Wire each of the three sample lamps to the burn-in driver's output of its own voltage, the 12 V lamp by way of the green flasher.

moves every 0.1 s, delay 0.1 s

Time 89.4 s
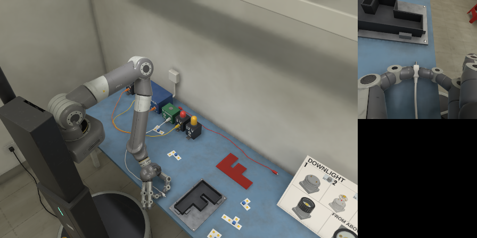C545 R477830440546565440428488431006t500482657i530604673m500511659r470602673e454701533

Ri500505497r500513492
Rr500513492
Rr500513492
Ri500505497r500512491
Ri500505496r500512491
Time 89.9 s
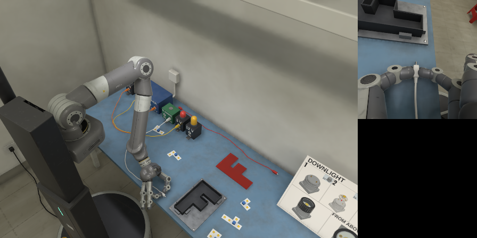C545 R477830440546565440428488431006t500482657i530607671m500511659r470611667e454701533

Ri500505496r500511491
Ri500505496r500507494
hold
hold
hold
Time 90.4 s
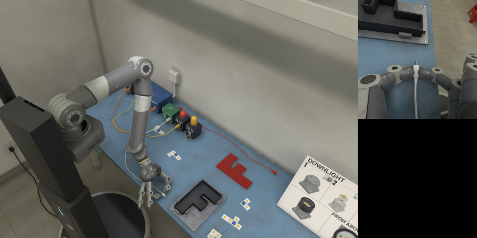C545 R477830440546565440428488431006t500482657i530608670m500511659r470625656e454701533

R499496500
R499489502500499501500
R501480507500497500500
R503473512499494500500
R505470522498488500500
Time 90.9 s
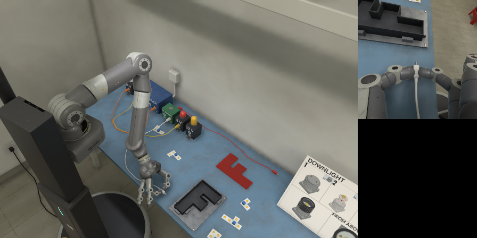C545 R478824442548565442431487429005t500483657i530608670m500511659r470625656e453696533

R506472531498484500500
R507480536499482500500
R508489537499482499500
R508496536498482499500
R508499535498481500500
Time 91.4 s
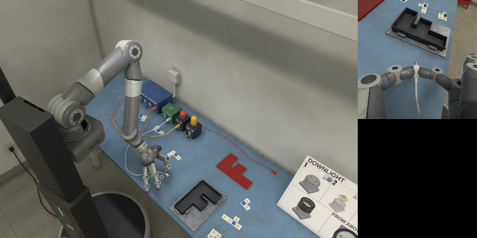C545 R482812461564564457456485411005t500483657i530608670m500511659r470625656e442683540

R507501534499481500500
R507501532499482500500
R507501531499482500500
R507501531499482499500
R508502531499482499500
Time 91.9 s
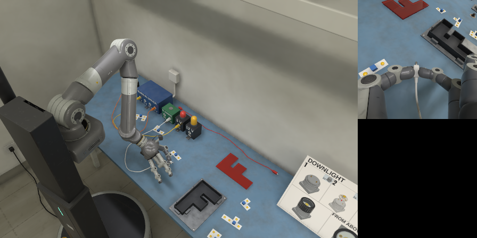C545 R487813480575563480490482402005t500483657i530608670m500511659r470625656e435685545

R508501531499481500500
R508501531499481500500
R508501531499482500500
R508501532499482500500
R509501533500482500500e499503501
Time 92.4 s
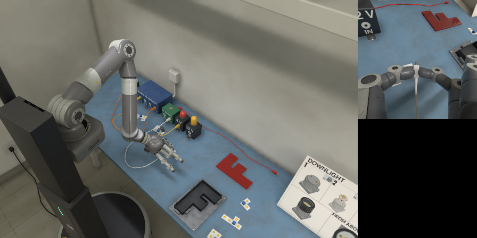C545 R492813498577563506524479405005t500483657i530608670m500511659r470625656e433687547

R511503533500482500500e499505502
R513504534499482500500
R515506536499481500500
R518508537499482500500e504507499
R519510533499485500500e502510501
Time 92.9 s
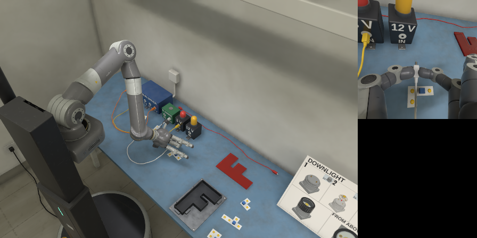C545 R500816520570563533558477422005t500483657i530608670m500511659r470625656e433690548

R518510528499488500500
R515509520
R512507514500498500500
R507505509
R504503505
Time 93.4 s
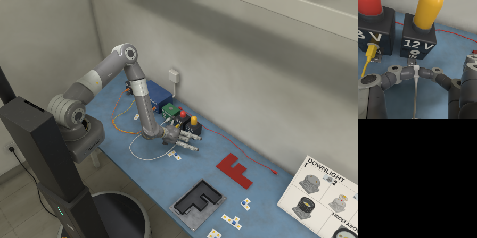C545 R508821531566564540567476429005t500483657i530608670m500511659r470625656e435693548

hold
hold
R500500501
hold
R500500500
hold
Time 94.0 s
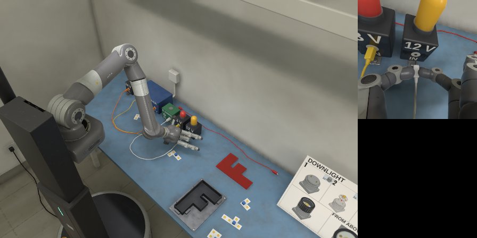C545 R509822531566564540566476429005t500483657i530608670m500511659r470625656e435694548

R501499502500501501500e495500503
R502499504499502501500e494497503
R503500506e496496502
R504500505499501501500e496497502
R503500503e496499502
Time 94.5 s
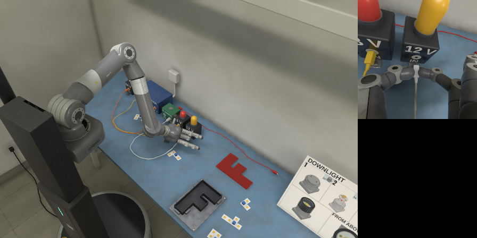C545 R510821533566565538565476428005t500483657i530608670m500511659r470625656e433693549

R502500503500501500500
R503500503
R503499503
R503500503
R503500503
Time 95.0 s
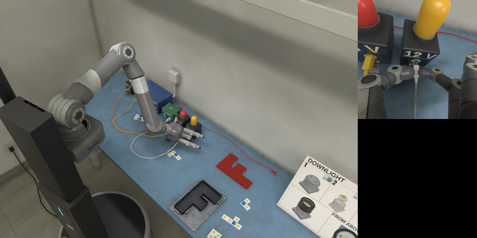C545 R511821535566565537565476428005t500483657i530608670m500511659r470625656e432693549

R503500504
R505501505
R506501506
R506501507
R507501508
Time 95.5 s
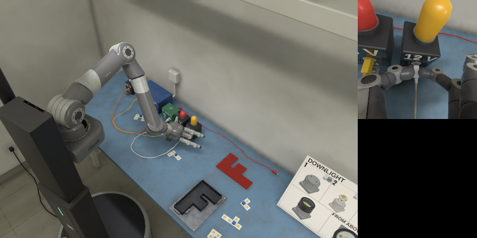C545 R512821536566565537565476428006t500483657i530608670m500512659r470625656e432692549

R508501508
R508501508
R505501505
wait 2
R503500503
R501500501
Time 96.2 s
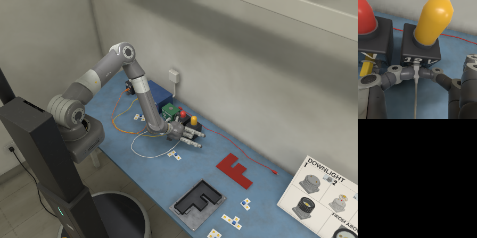C545 R513822537566565537565476428006t500483657i530608670m500512659r470625656e432692549

R500500500
R499500500
hold
R500500500
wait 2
Rt500507497i500503498m500489495
R501500501t500500499i500501500m500499500
Rt500498500m500501500
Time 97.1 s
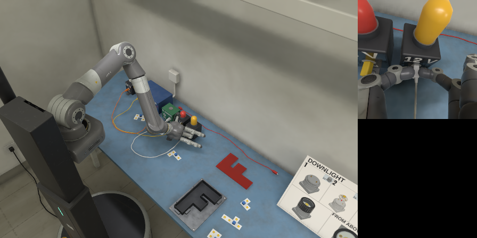C545 R513821537566565537565476428006t500482657i530608670m500512660r470625656e433692549

R501500501t500497500m500502500
Rt500496500i500499501m500503500
Rt500494501i500504497m500508500
Rt500496500i500510493m500508500
Rt500499500i500511492m500505500r500500501
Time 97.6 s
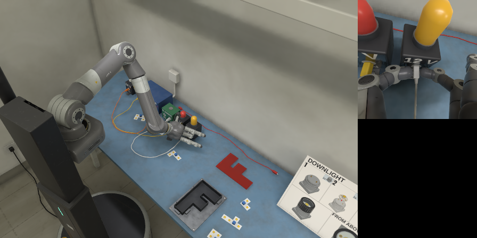C545 R513821537566565537565476428015t500478658i530609670m500516660r470625656e433692549

R499499499i500511491e497501502
R497494498i500507494e494496503
R495488497i500505496
R492480494i500505496
R489473490
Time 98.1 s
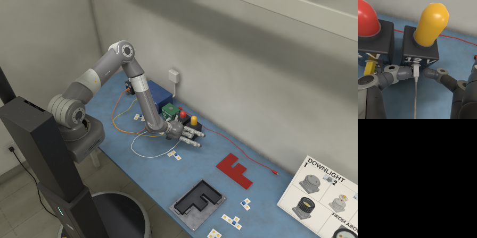C545 R512819536566565537565476427021t500477657i530621660m500521660r470625657e431690549

R485466485502500499500e497471493
R483463482504500498500i500502498e499470491
R485466482505500498500e502474489
R489472485504500499500e503479489
R493480489503500499500e503484492
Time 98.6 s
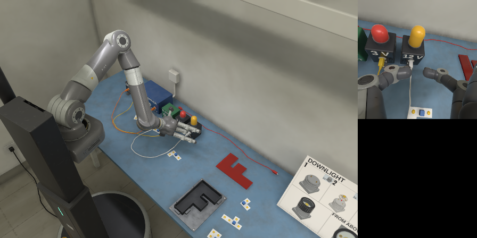C545 R504801528568562540564478426021t500477657i530623659m500521660r470625657e429674545

R495486493e502490494
R497493496e501495496
Re501499498
hold
hold
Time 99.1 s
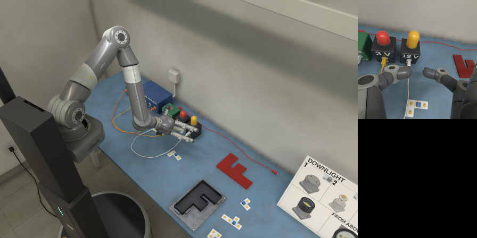C545 R501794525568560542564479426021t500477657i530623659m500521660r470625657e430669543

B500500497
B500500488
B500500476
R501500499 B500500464
B500500453
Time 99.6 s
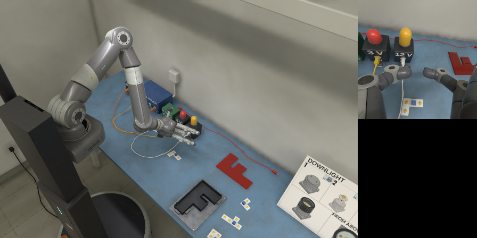C545 R506794516571560537558479421021t500477657i530623659m500521660r470625657e436669539

R501500499 B500500443
B500500436
R500500499 B500500430
B500500427
B500500425
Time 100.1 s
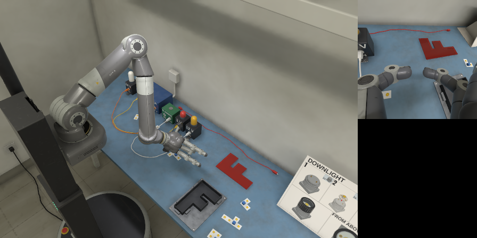C545 R517794481578560518537479409021t500477657i530623659m500521660r470625657e455669521

B500500427
B500500430
B500500436
B500500443
B500500453
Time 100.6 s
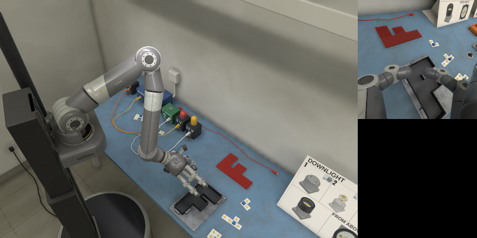C545 R520794446580560499514479403021t500477657i530623659m500521660r470625657e468669502

B500500463
R500500501 B500500475
B500500487
R500500502 B505500497
B518500501
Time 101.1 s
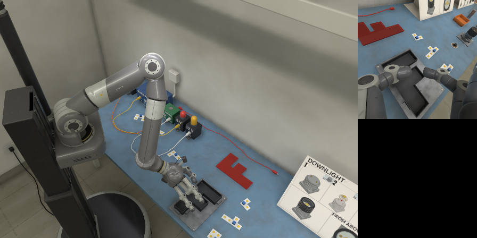C545 R518794431579560491504479402021t500477657i530623659m500521660r470625657e473669490

R501501501500500500500 B533500501
B545500500
R502501500 B550500500
B548500500
B539500500
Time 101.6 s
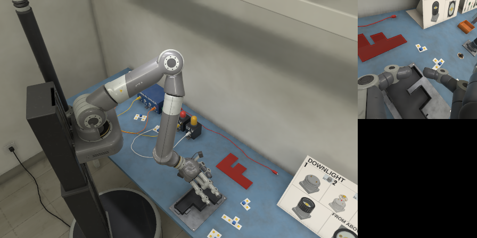C545 R539794439579560491504479402021t500477657i530623659m500521660r470625657e491669496

B525500500
hold
hold
hold
hold
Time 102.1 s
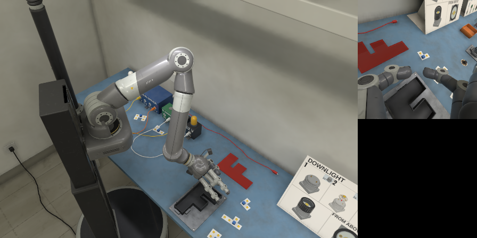C545 R546794442579560491504479402021t500477657i530623659m500521660r470625657e502669500

hold
hold
R506501503
R514503507
R522505511500501500500
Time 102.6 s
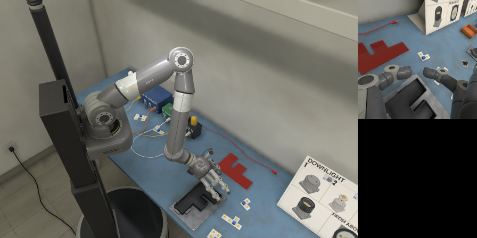C545 R549794443579560491504480402021t500477657i530623659m500521660r470625657e502669500

R529507514499502500500e495505517
R538509518499502501500e494508522
R546510522499502501500e494510522
R548510524498502501500e495512519
R548510524498503501500e496514518
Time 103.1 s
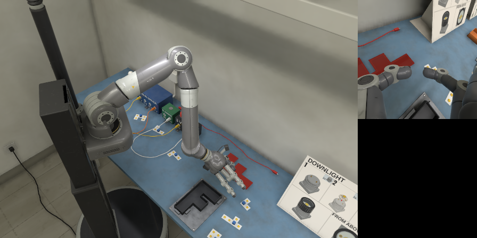C545 R572800453578561488502478402021t500477657i530623659m500521660r470625657e499674510

R548510524499503501500e497516517
R548511524499503501500
R548511523498503501500
R548512523498503501500
R547515522499503501500e504534508
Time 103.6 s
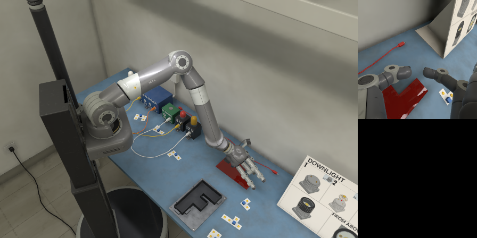C545 R599806465576562482497476403021t500477657i530623659m500521660r470625657e500685516

R546518519499502500500e504538506
R539518513498502500500e507537499
R530518507e506532496
R522516504
R515514501
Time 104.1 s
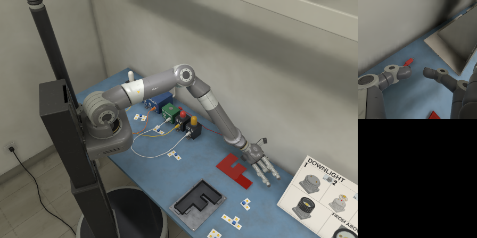C545 R618816472575562479494474404021t500477657i530623659m500521660r470625657e503701516

R509510499
R504506498
R502503499
hold
hold
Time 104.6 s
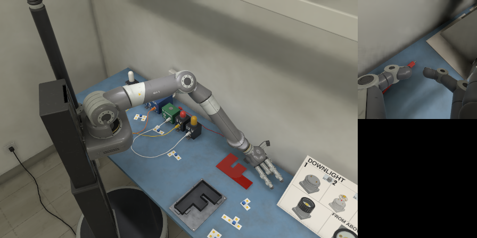C545 R622820471575562478494474404021t500477657i530623659m500521660r470625657e504708514

hold
R502503503
R504507506
R504513506
R503516505
R503513503
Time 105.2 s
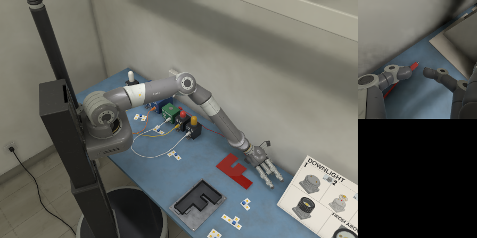C545 R623823473575562479494474404021t500477657i530623659m500521660r470625657e504712514

R501510502
R500507500
R500504500
R498502498
R496501496
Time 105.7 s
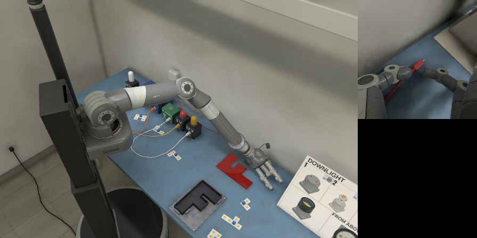C545 R624828474576562479494474404021t500477657i530623659m500521660r470625657e504718513

R493501493
R490501490500501500500
R486500486t500500501
R484500483e502491499
R484501483e502492498
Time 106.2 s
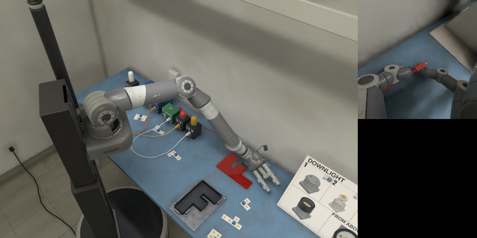C545 R618828469575562478493474404021t500477658i530623659m500521660r470625657e504714513

R486501486e502494498
R489501488e501494498
R492500491e501497499
R496494494t500501500e499494502
R499488498500500498500
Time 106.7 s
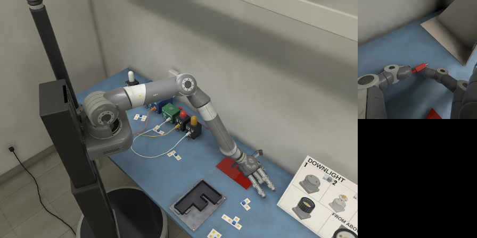C545 R612828463575562478493474404021t500476658i530623659m500521660r470625657e504710513

R500485500499501492500
R498486499499502486500
R497486499499503482500
R495486496499504481500
R491489493499506482500
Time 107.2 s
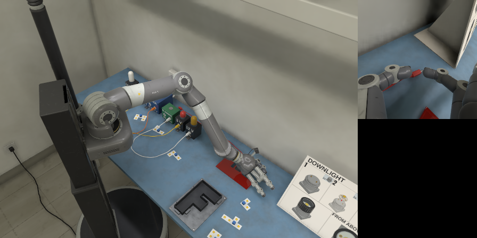C545 R611820462586545475485476404020t500477658i530623659m500521660r470625657e497720524

R488492491500509483500e473541521
R487497491502513487500e475533518
R488502493503515492500e484519511
R497505501505515499500e494503506
R507506509506515504500e505490499
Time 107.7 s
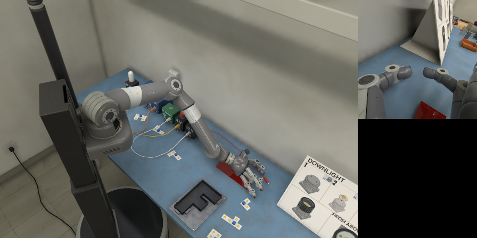C545 R605817457586527457460484410020t500477658i530623659m500521660r470625657e488731531

R511506514507514508500e514475492
R510506513508512510500e526463480
R510503511508510510500e534453466
R511502510507510512500e537456453
R511500510507508511500
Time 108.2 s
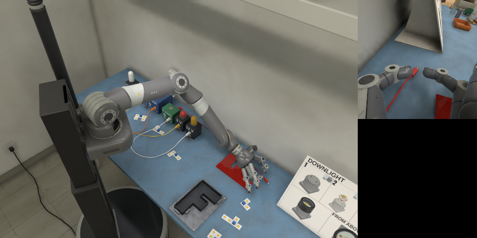C545 R610821463569546444442488420020t500477658i530623659m500521660r470625657e502712517

R509499507506505508500
R505500505504503506500
R503500503502502504500
R502501501501501502500
hold
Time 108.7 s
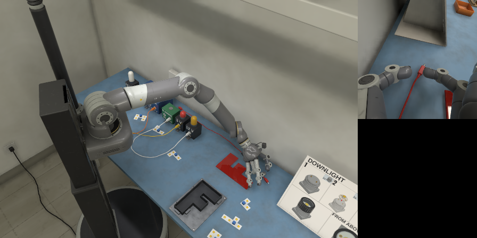C545 R613821466557558442437487424020t500477658i530623659m500521660r470625657e507708506

hold
hold
R500501498500501501500
R500503496499503501500
R500504494499504501500
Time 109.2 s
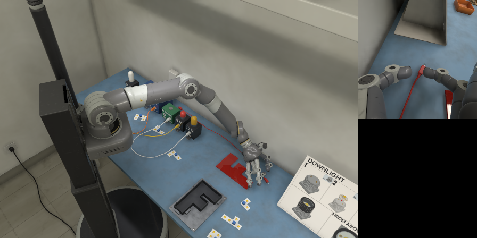C545 R613821466556558441436486425020t500477658i530623659m500521660r470625657e508708506

R500505493499505501500
R501505494498506501500
R501505495498506502500
R500506495498505502500
R500506494498505502500
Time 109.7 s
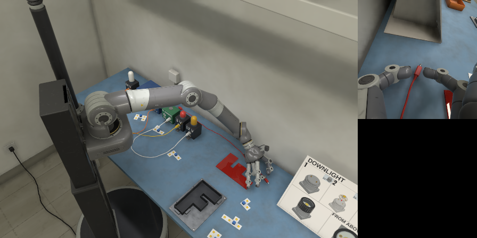C545 R614824462548558434429482432020t500477658i530623659m500521660r470625657e510715500

R500507495499504501500
R501507495
R501506497
R500505498
R500504499500500500500
